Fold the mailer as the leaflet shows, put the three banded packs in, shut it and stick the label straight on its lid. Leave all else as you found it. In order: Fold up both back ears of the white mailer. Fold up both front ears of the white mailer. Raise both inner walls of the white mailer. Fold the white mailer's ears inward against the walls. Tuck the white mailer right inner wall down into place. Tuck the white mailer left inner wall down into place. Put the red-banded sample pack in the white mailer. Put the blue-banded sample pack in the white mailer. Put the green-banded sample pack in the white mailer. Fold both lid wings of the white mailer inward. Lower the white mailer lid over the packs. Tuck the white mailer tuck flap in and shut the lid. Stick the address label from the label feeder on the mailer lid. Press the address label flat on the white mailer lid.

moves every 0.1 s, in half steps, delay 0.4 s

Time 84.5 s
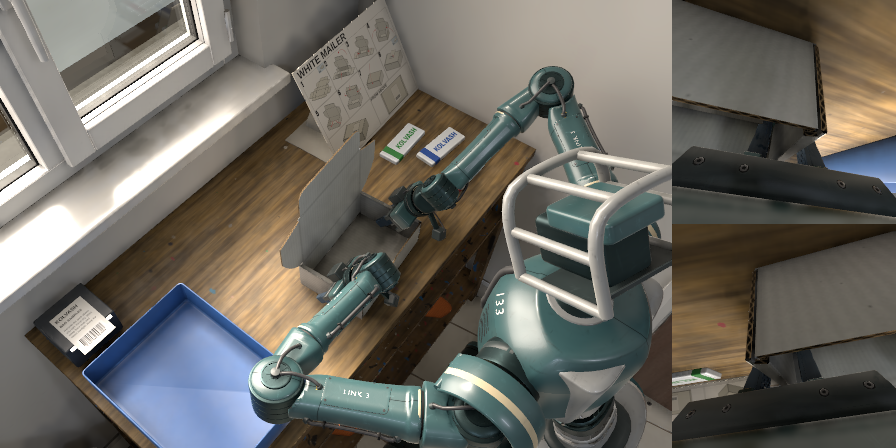C553 R530793467454583530446500416030e611714490 L498793418453584528448500414030e480736342

R533498529490534499500 L469412445483498470500
R535504532488536499500 L466414440481500468507
R535506532488538499500 L464412438481500468500
R535506532490540499500e518500502 L468418443481500470500e510468461
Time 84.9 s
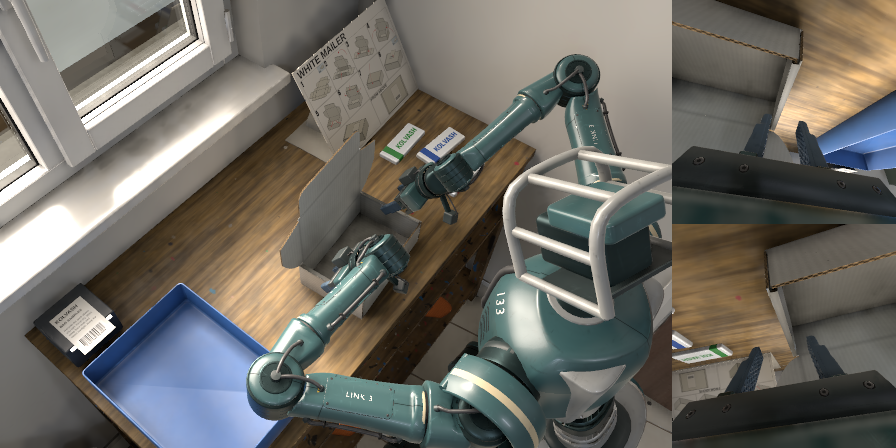C553 R535777468454583532442499419066e620707489 L500773413456586526448500414037e480726337

R537506532490540499500e518500502 L480446462488500481500e510472477
R537506532488538499500e522504502 L490478483493500491500
R535506532488538499500 L496496496
R535506532488538499500
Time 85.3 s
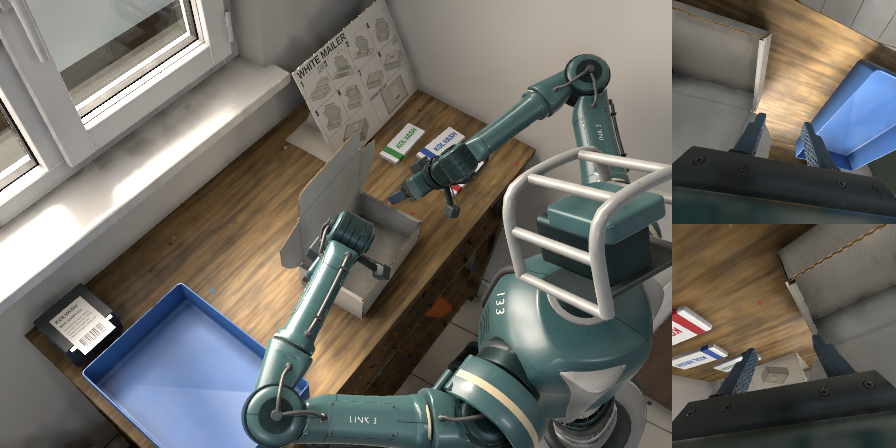C553 R542777474464586536423494436076e625708490 L493754401476596514449500414050e481719325

R537506530490538499500
R537506530490538499500
R535506530488538497500
R535506528488538497500
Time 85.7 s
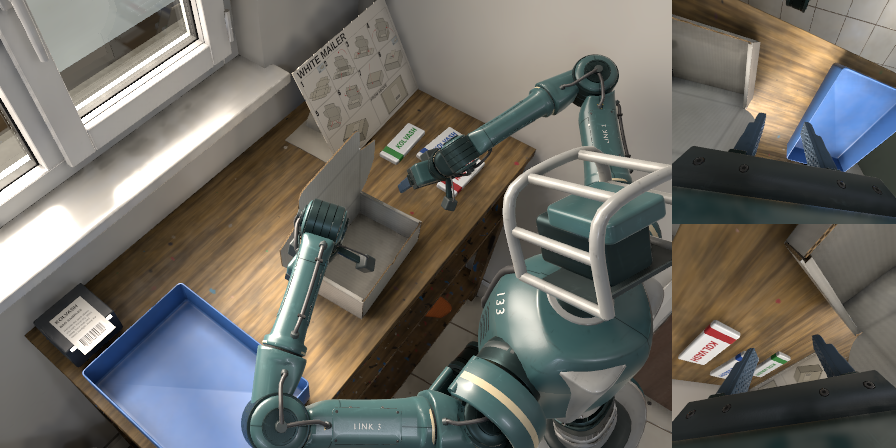C553 R549778481475589537408490461076e630708491 L490747396485599508449500414050e482716321

R537506528490538499500
R537506528490538499500
R535506530488538499500e520504498
R535506530488538499500
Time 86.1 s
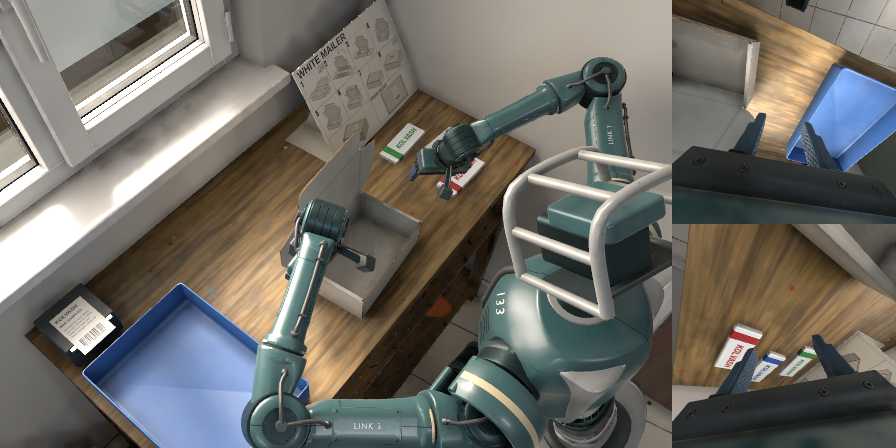C553 R557779487486592536401490488076e634711491 L490746396485599508449499414050e482716322

R535504528490538499500
R536504526490538499500
R533504527488538499500
R533506527488538499500
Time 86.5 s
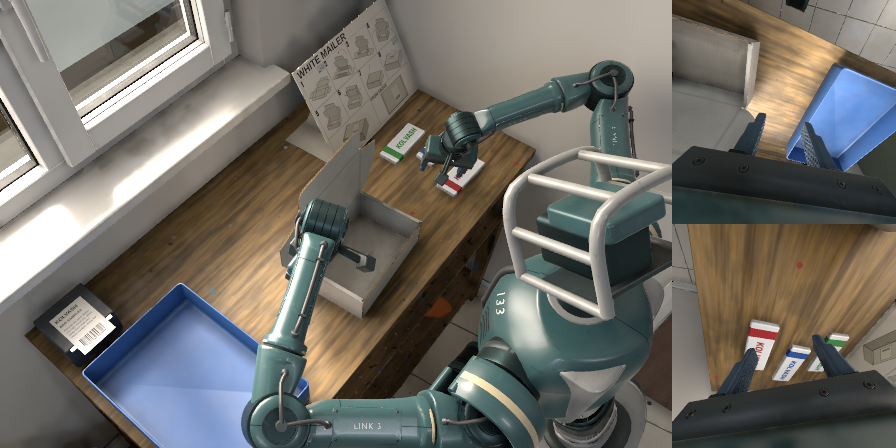C553 R564780493496595530402491517076e639712491 L490747396485598508449499414050e482716322

R533506527488538497500
R534504525490536497500e518520502
R521502514494522499500e514518501
hold
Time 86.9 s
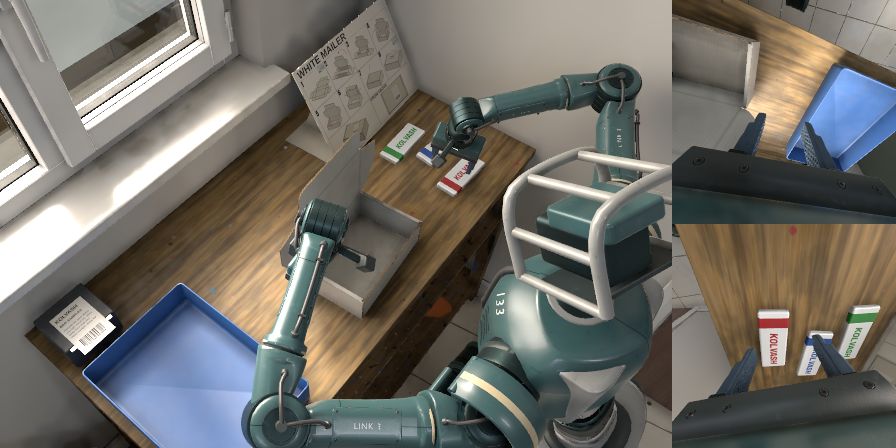C553 R571781499505597523410494544076e644715491 L490747396485598508449499414050e482716322

R500500500
hold
hold
hold
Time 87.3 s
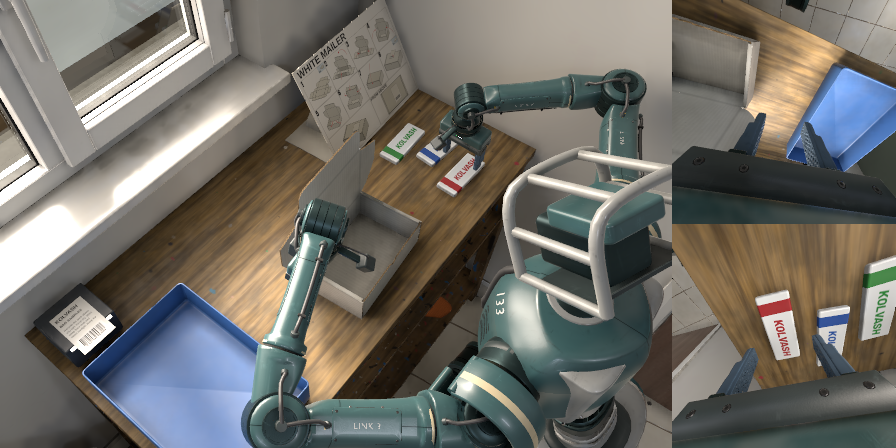C553 R578782504510599514423499564076e647718491 L490747396485598508449499414050e482716322

hold
R500498500
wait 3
R504532502500502498500
R508562503
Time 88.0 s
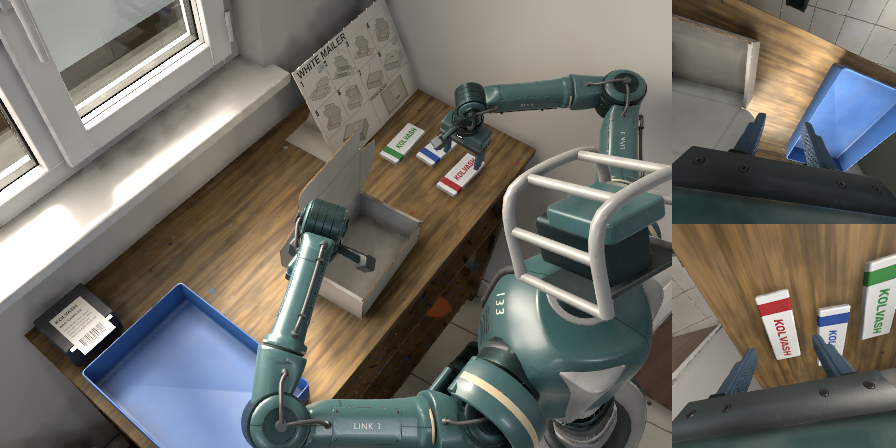C553 R578782504510598514423499564076e647718491 L490747396485598508449499414050e482716322

R510570503498500498500
R508558503
R504546500
R502536500
R500520500
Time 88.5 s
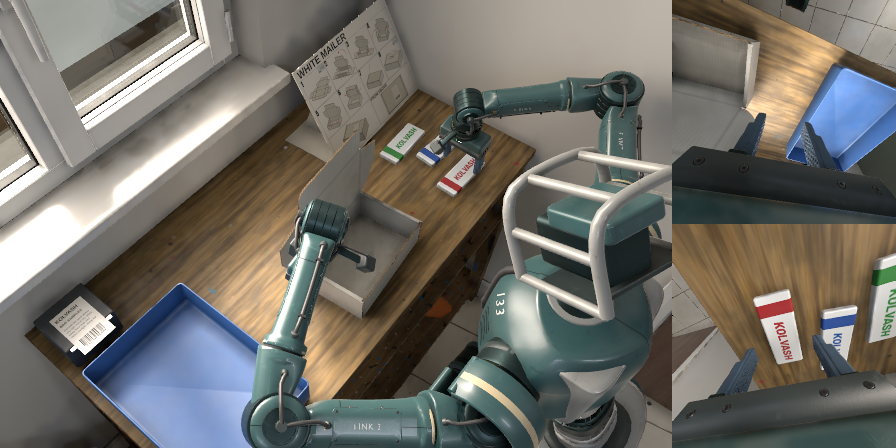C553 R578788504511598514424499564076e647720492 L490747396485598508449499414050e482716322

hold
hold
R500500500500500500497
hold
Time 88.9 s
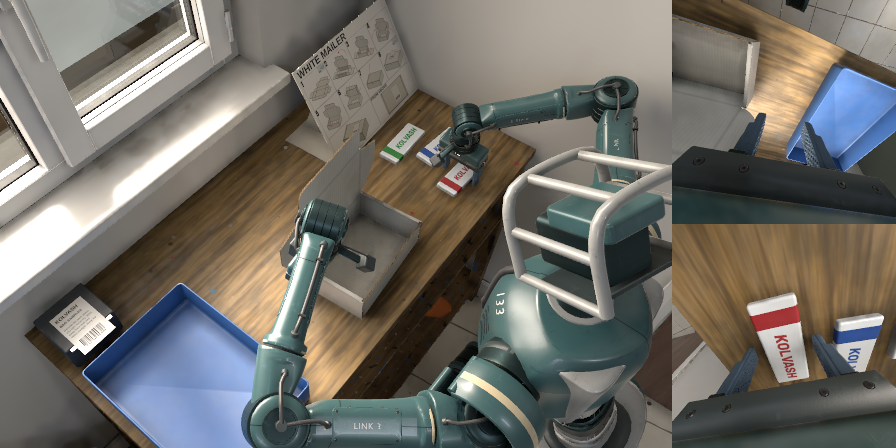C553 R579797504511598513423500564076e646723493 L490747396485598508449499414050e482716322

R500500500500500500497
R500500500500500500497
R500500500500500500497
R500500500500500500497
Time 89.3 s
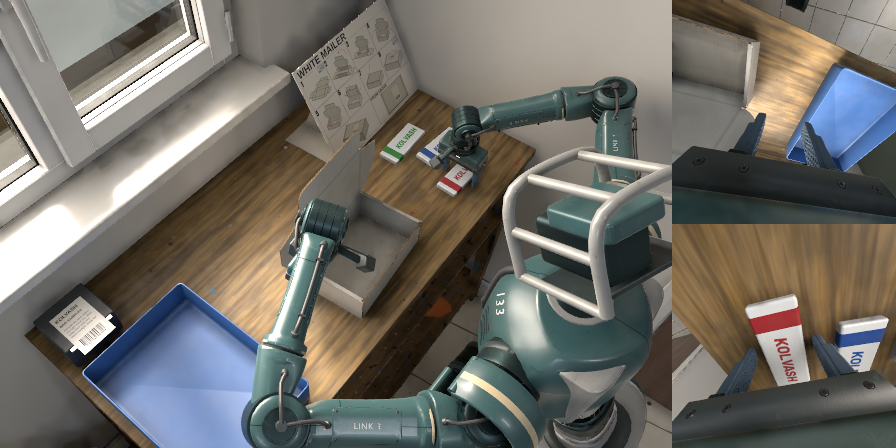C553 R579799504511598513423500564075e646724493 L490747396485598508449499414050e482716322

R500500500500500500497
R500500500500500500497
R500500500500500500497
R500500500500500500497
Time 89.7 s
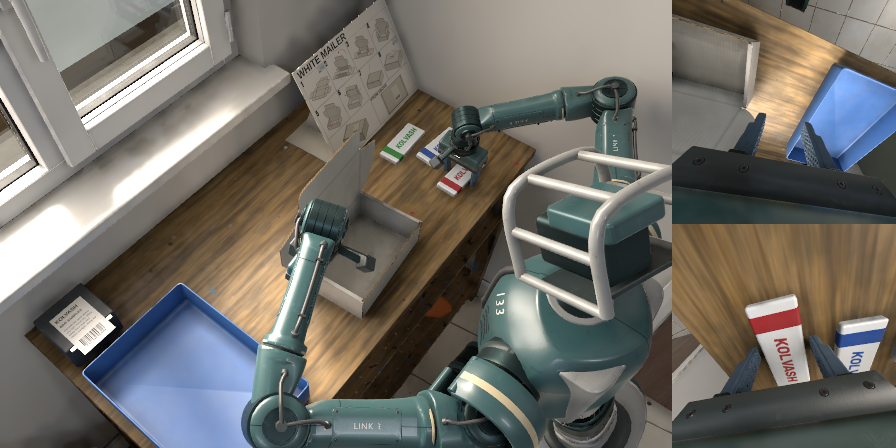C553 R579799504511598513423500564069e646724493 L490747396485598508449499414050e482716322

R500500500500500500497
R500500500500500500497
R500500500500500500497
R500500500500500500497
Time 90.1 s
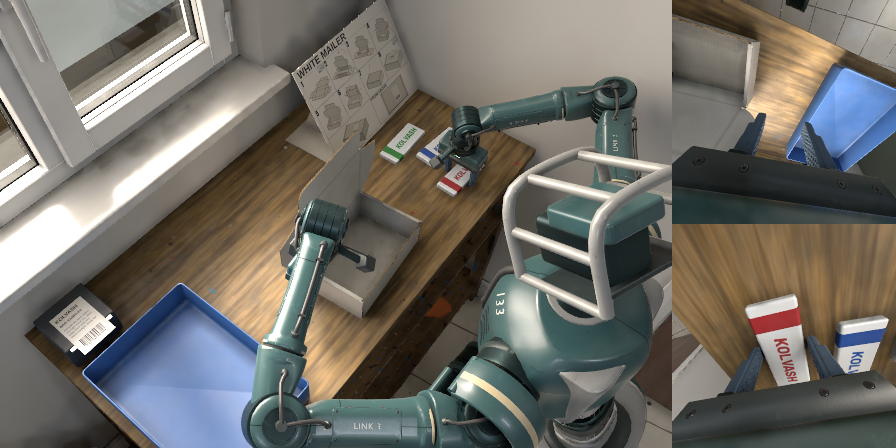C553 R579799504511598513423500564063e646724493 L490747396485598508449499414050e482716322

R500500500500500500497
R500500500500500500497
hold
R500500500500500500497
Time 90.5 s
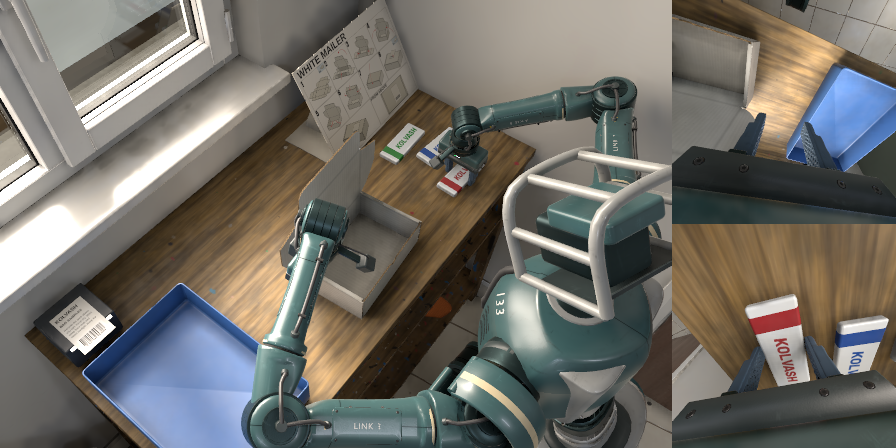C553 R579799504511598513423500564057e646724493 L490747396485598508449499414050e482716322

R500492500
R500456500
R498418498e511474493
R489404491e501468494
R476418482500498500500e484466496
R455442469500496500500
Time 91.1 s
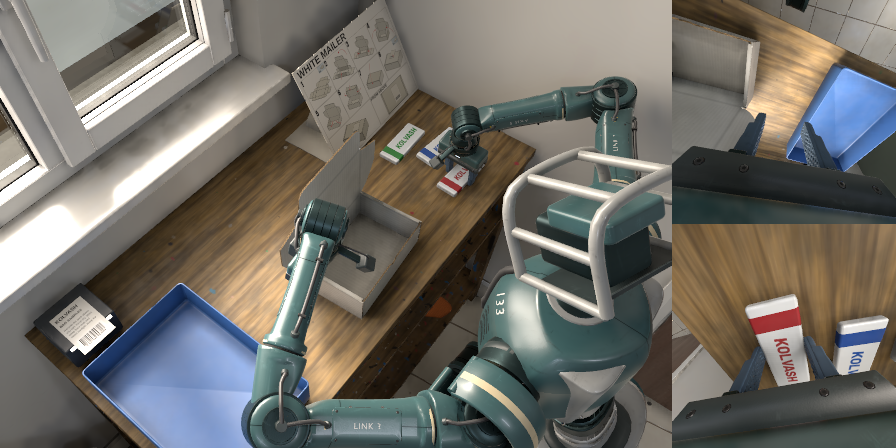C553 R579799504511598513423500564054e646724493 L490747396485598508449499414050e482716322

R436464455500494500500
R423480444500494498500
R418486440500492500500
R414488437500492500500e408472491
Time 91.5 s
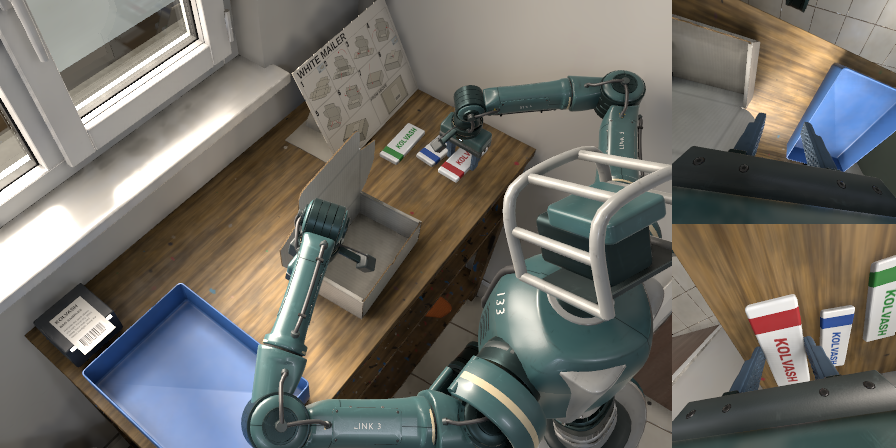C553 R577781503511598513423500564054e646718492 L490747396485598508449499414050e482716322

R414490437500492500500e409476487
R416490435500494500500e407478481
R420494432500494502500
R425496424
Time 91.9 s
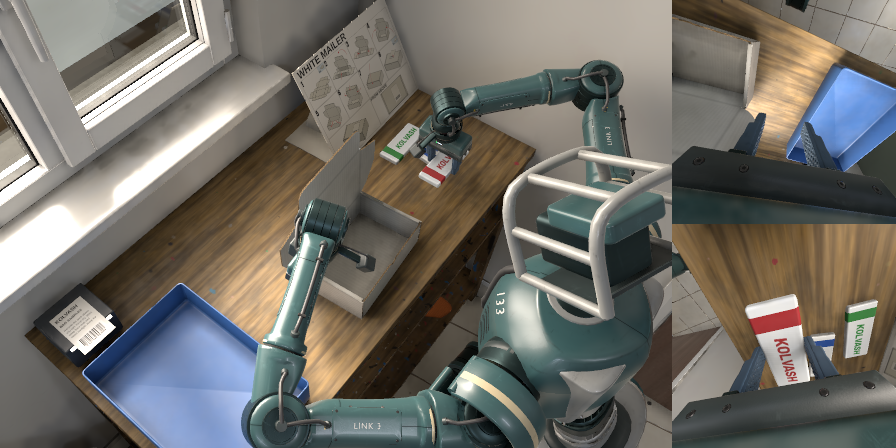C553 R562776492511598514420500560054e631712492 L490747396485598508449499414050e482716322

R432500419
R438502415500498500500
R440504414
R440504414e424494454
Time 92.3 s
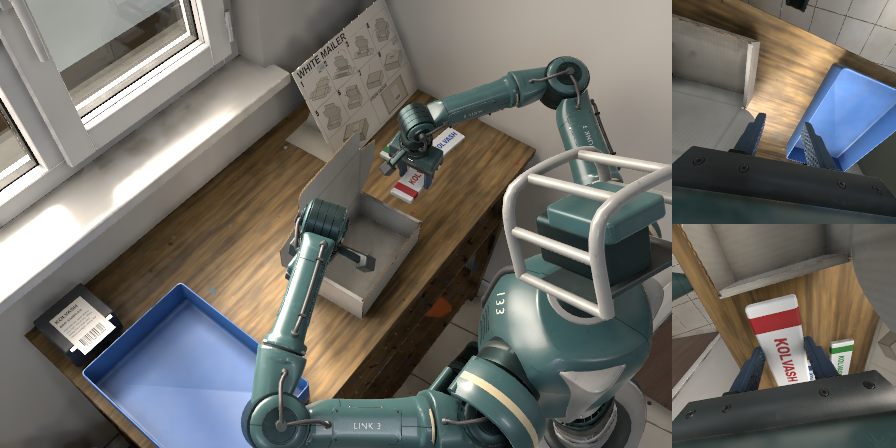C553 R545774478510598514417500556054e612708488 L490747396485598508449499414050e482716322

R438504411e423494446
R440504412
R444504416
R465502446
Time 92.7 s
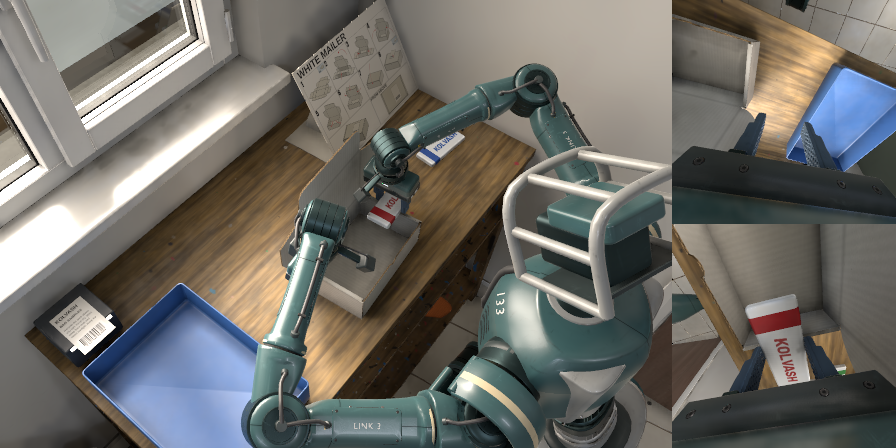C553 R532775460510598515416501555054e595707481 L490747396485598508449499414050e482716322

R488500481
hold
hold
hold
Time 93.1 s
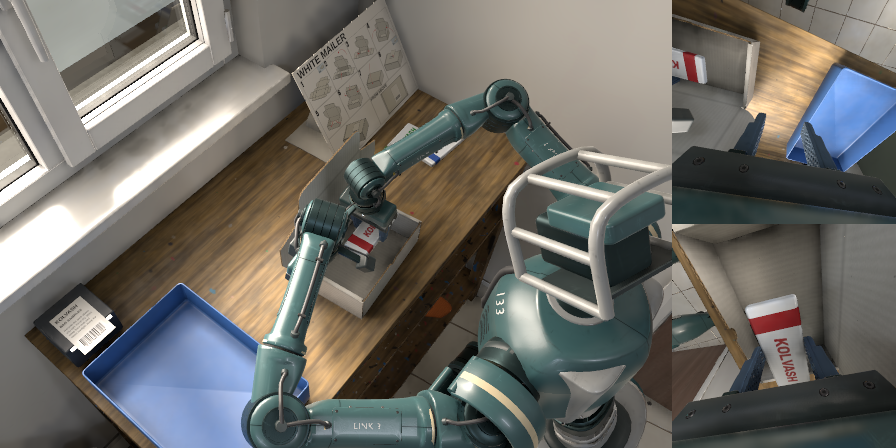C553 R520776442510598514416501555054e579707469 L490747396485598508449499414050e482716322

hold
R500538502
R500576502
R500596502 L500500500
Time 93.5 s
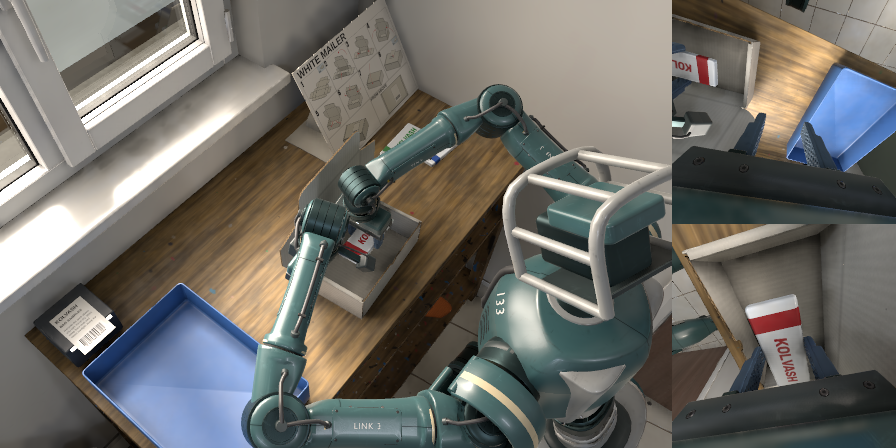C553 R518776439510598514416501555054e578707468 L490747396485598508449499414050e482716322

R498584500
R500566500
R500544500500500500514
R500520502
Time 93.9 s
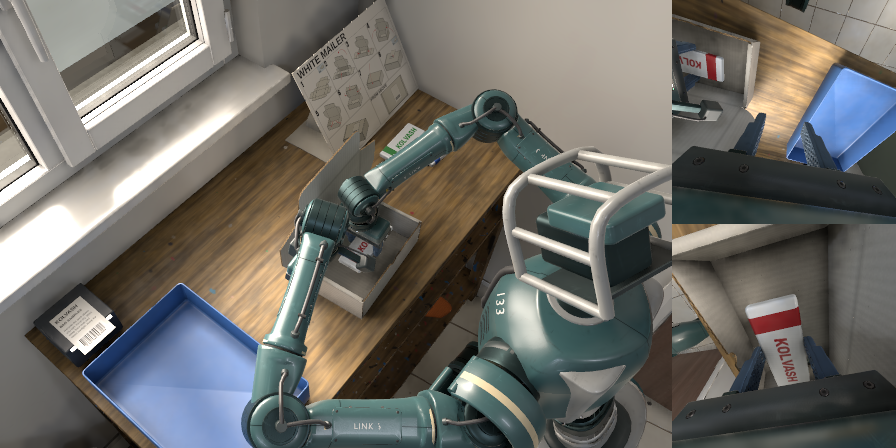C553 R518783439510598514416501555054e576711468 L490747396485598508449499414050e482716322

R500506500
hold
R500492500
R502456504
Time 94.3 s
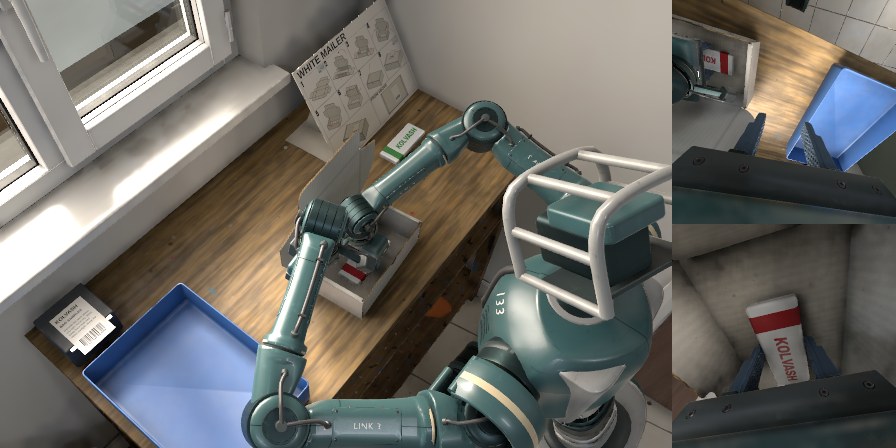C553 R518798439510598514416501555061e574718469 L490747396485598508449499414050e482716322

R505418507e522450504
R511400513
R516406520
R528432539500500500500
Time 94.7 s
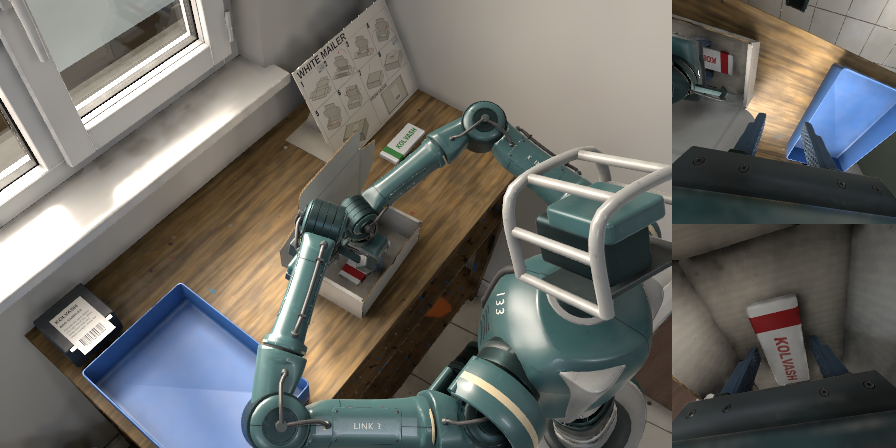C553 R518797439510598514416501555068e574719469 L490747396485598508449499414050e482716322

R540456558
R551476575
R556486584
R560494588
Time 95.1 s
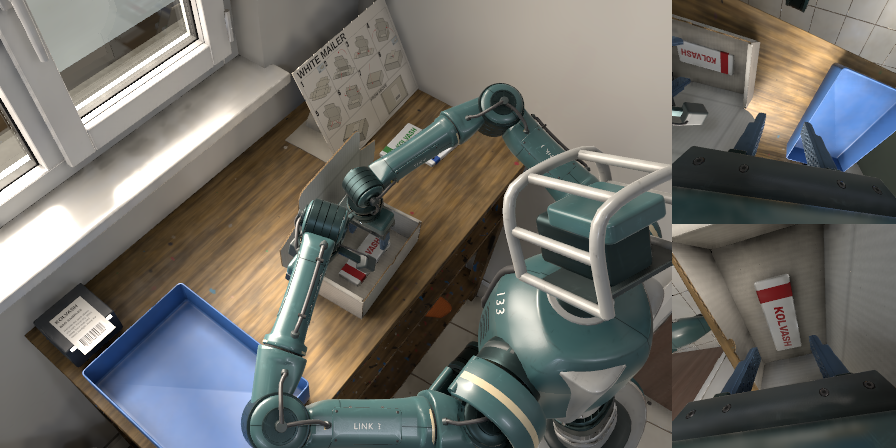C553 R520778443510598514416500555068e579709470 L490747396485598508449499414050e482716322

R559496590500502500505e577500538
R557500590500504500500
R555506592500506498500
R551512594500506498500
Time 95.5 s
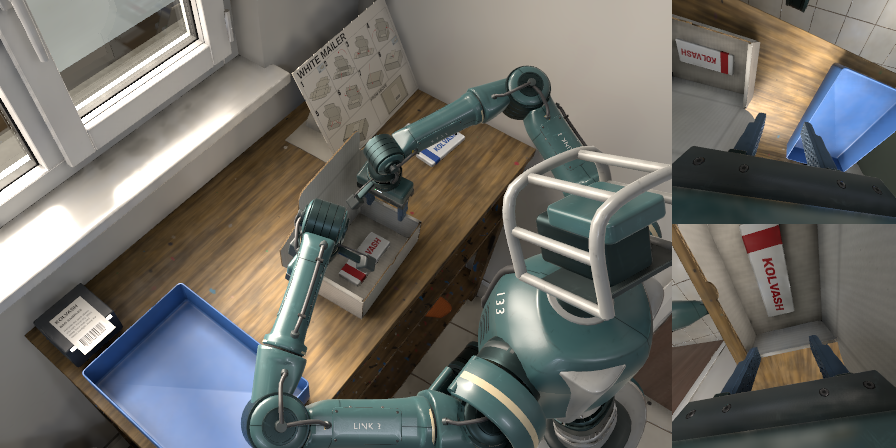C553 R531773459509599514416500555068e593706479 L490747396485599508449499414050e482716321

R549514593500508500500
R549516595500508500500
R549516593500508500500e549514513
R549516593500510498500
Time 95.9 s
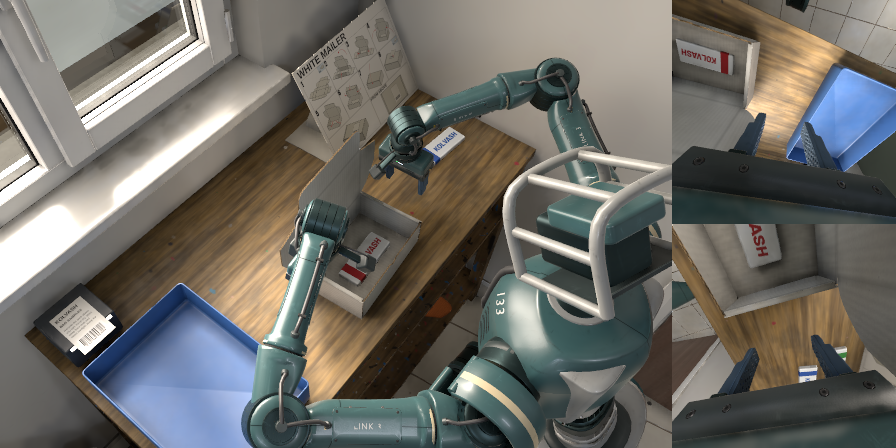C553 R542773478510598514418500557073e609707487 L490747396485598508449499414050e482716322

R547514593502510500500
R549516595502510500500
R549516595500508500500
R549516595500508498500
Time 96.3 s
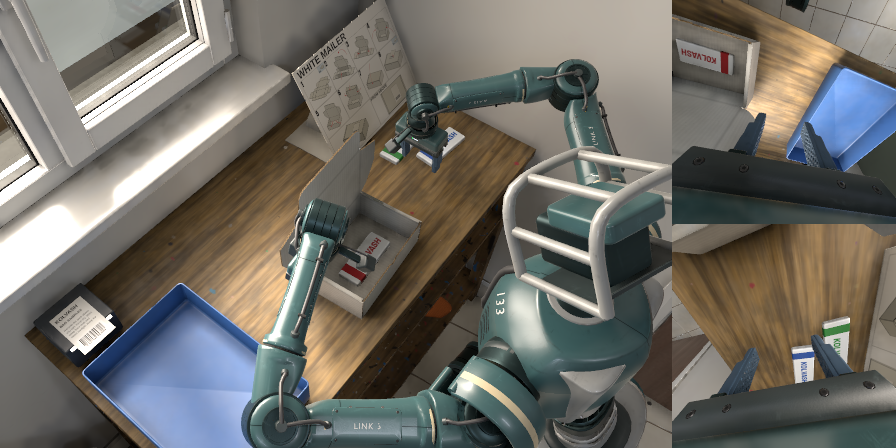C553 R552777498511599513421500562073e621712491 L490746396485598508449499414050e482716322

R544514587500508500500
R529510555500506500500
hold
hold
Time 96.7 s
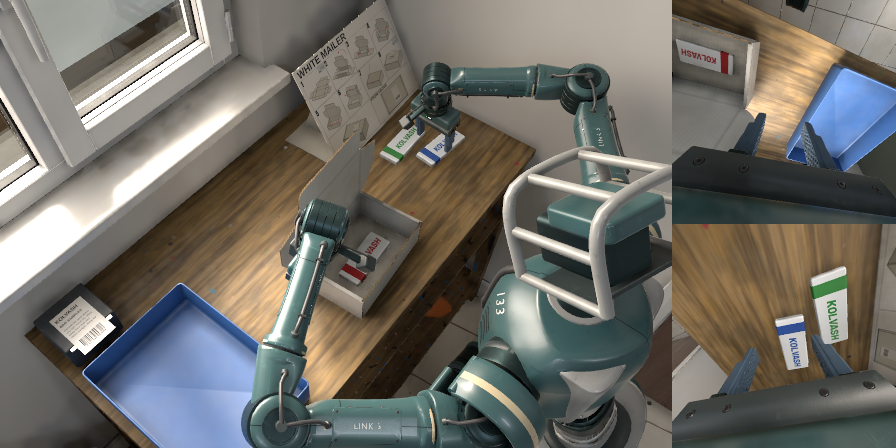C553 R561779516511599513425500566073e628716493 L490747396485598508449499414050e482716322

R498500498
R500500500
hold
R502516502
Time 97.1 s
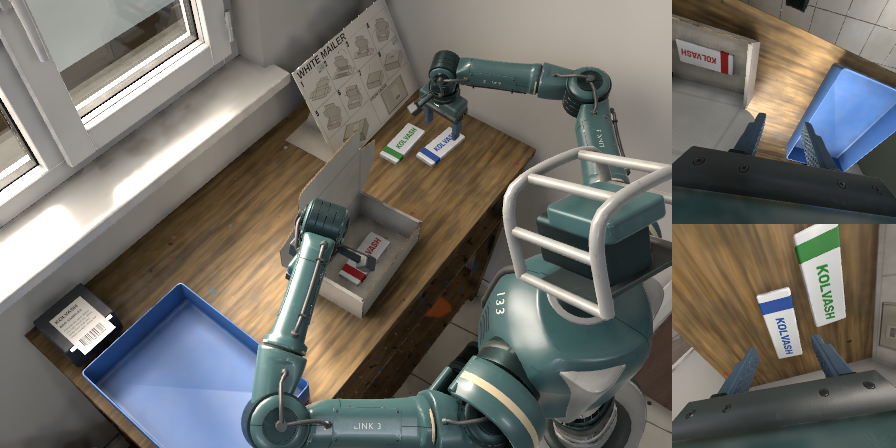C553 R567781528512599512428501569073e631718493 L490747396485598508449499414050e482716322

R504546502e500510502
R506568505
R506566503
R504554502502498500500
R502542502
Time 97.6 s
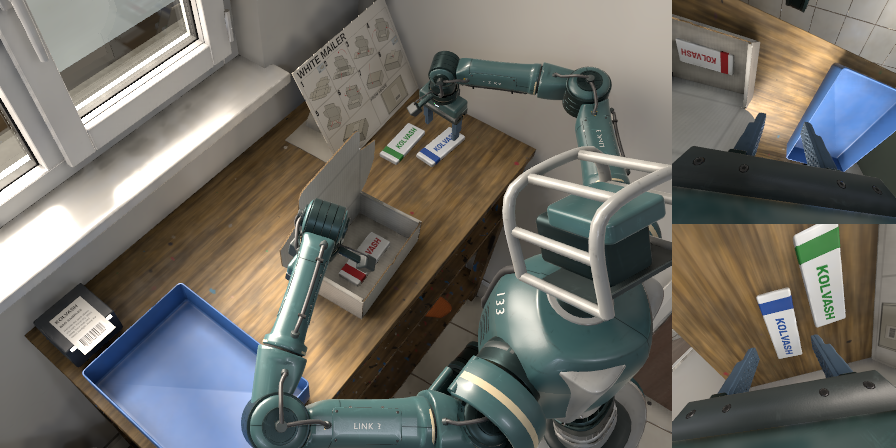C553 R567782528512599512428500569073e631719494 L490747396485598508449499414050e482716322

R500526502500500500500
R500512500
hold
hold
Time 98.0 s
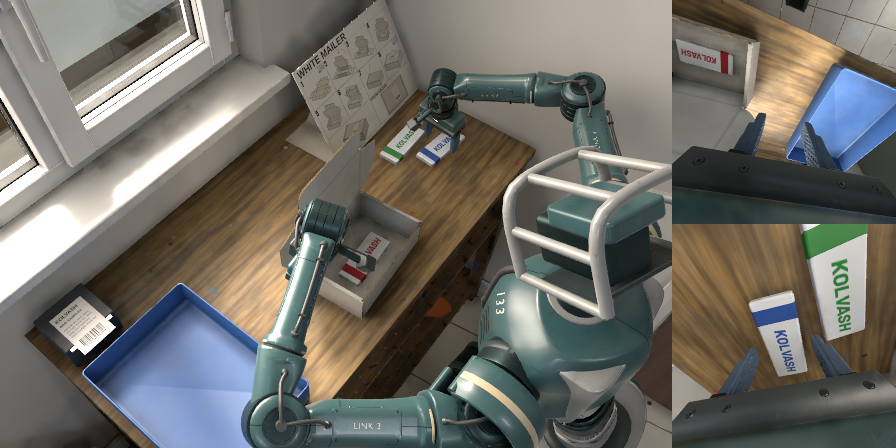C553 R568795528512598513428500569073e630723494 L490747396485598508449499414050e482716322

R500500500500500500497
hold
R500500500500500500497
R500500500500500500497
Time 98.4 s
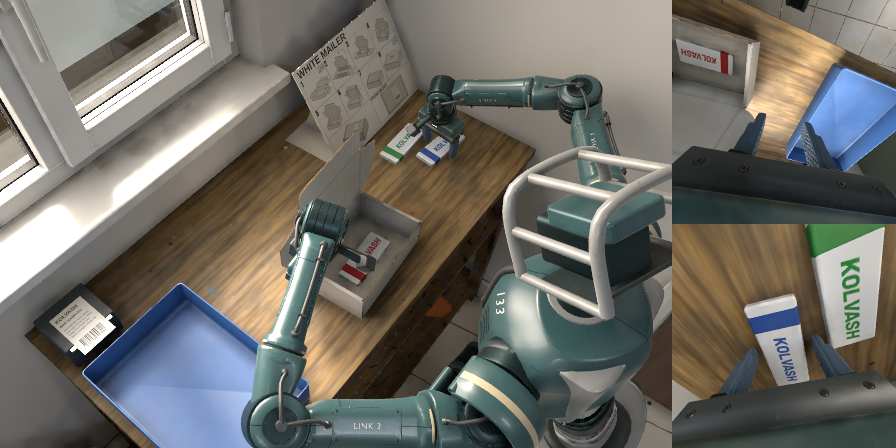C553 R568799529512598512428500569073e629724495 L490747396485598508449499414050e482716322

R500500500500500500497
R500500500500500500497
R500500500500500500497
R500500500500500500497
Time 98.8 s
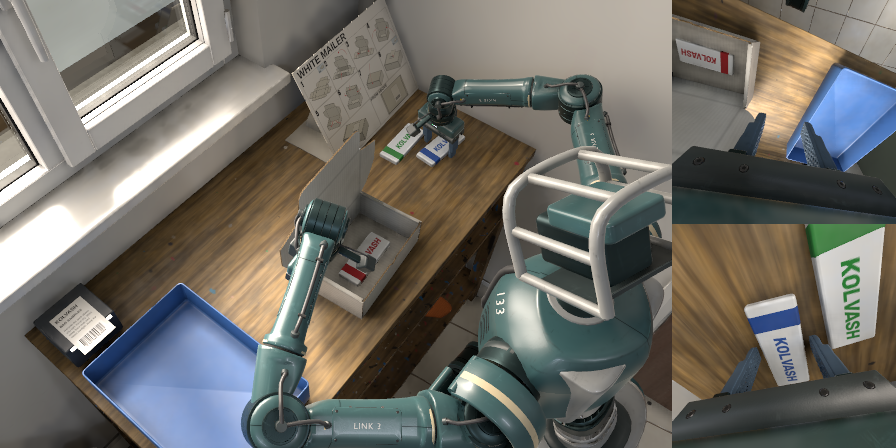C553 R568799529512598512428500569069e629724495 L490747396485598508449499414050e482716322

R500500500500500500497
R500500500500500500497
R500500500500500500497
R500500500500500500497
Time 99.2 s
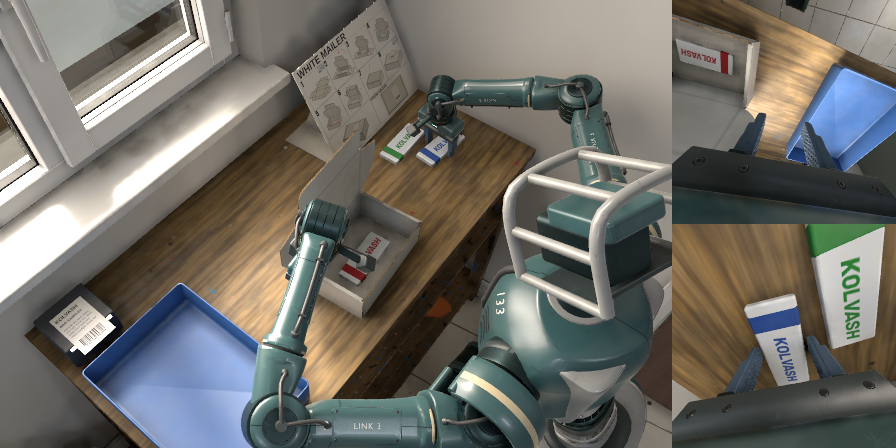C553 R568799529512598512428500569063e629724495 L490747396485598508449499414050e482716322

R500500500500500500497
R500500500500500500497
R500476500
R500434500500500500497
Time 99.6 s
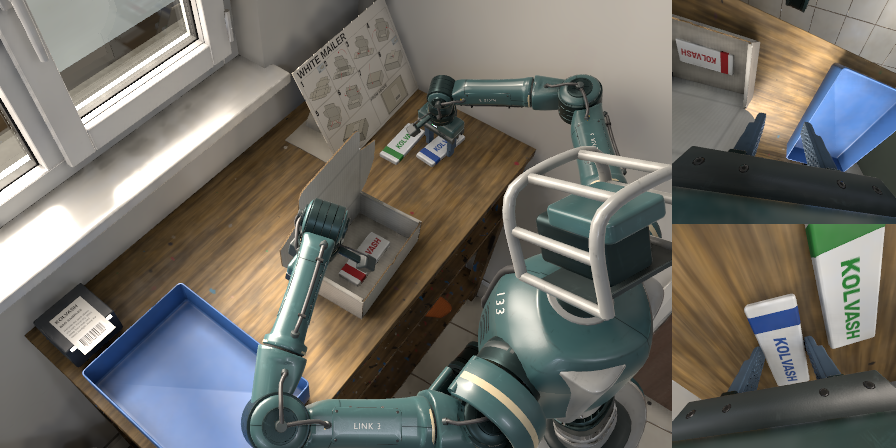C553 R568799529512598512428500569057e629724495 L490747396485598508449499414050e482716322

R497408492
R492410481500498500500
R480430462500496500500e499466492
R468454439500494500500e491470493
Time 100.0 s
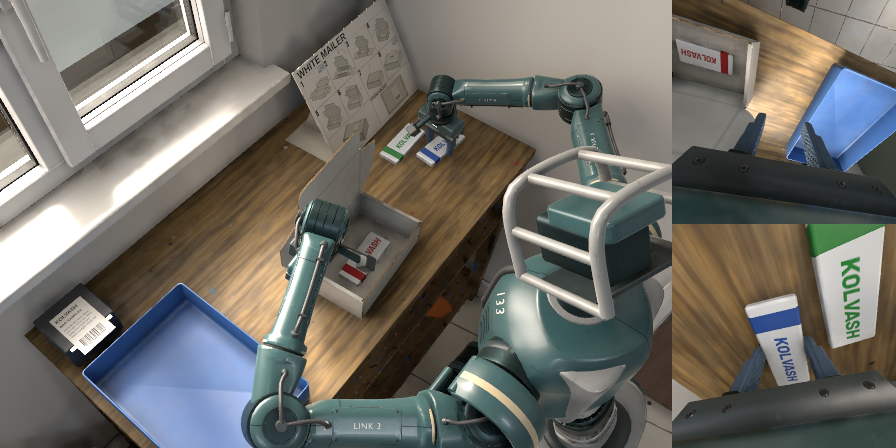C553 R568798529512598512428500569055e630724494 L490747396485599508449499414050e482716322

R460474422500492500500e482476494
R455486411500490500500
R453492407500490500500
R449490405500490500500
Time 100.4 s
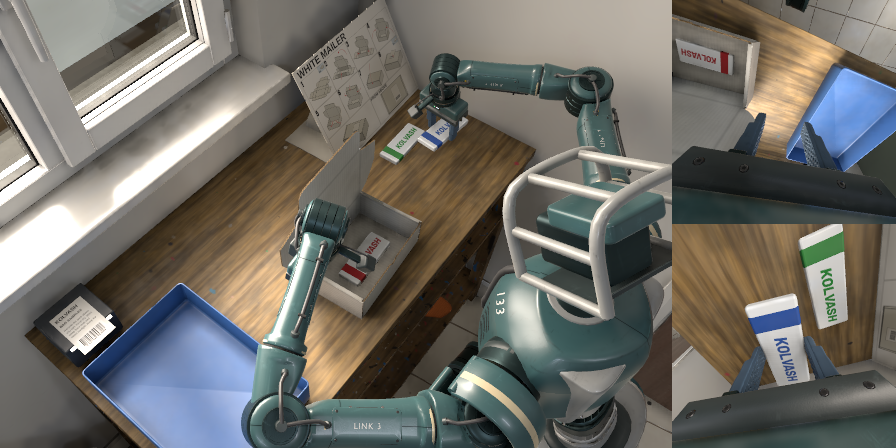C553 R566780525512598513427500568054e631717493 L490747396485598508449499414050e482716322

R451490405500490500500
R451492405500490500500
R449494405498492500500e443480484
R449494406498492500500e438478480
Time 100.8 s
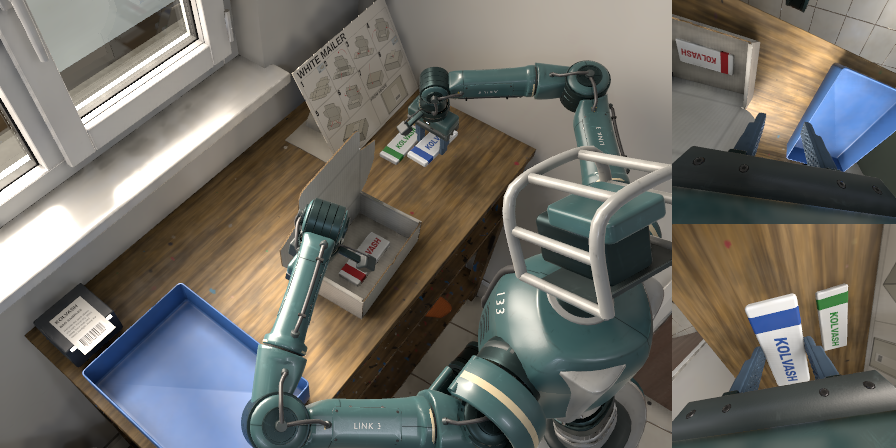C553 R559776509511598514423500564054e627713492 L490747396485598508449499414050e482716322

R447496406500494500500
R445498408500496500500
R441502410
R440502412
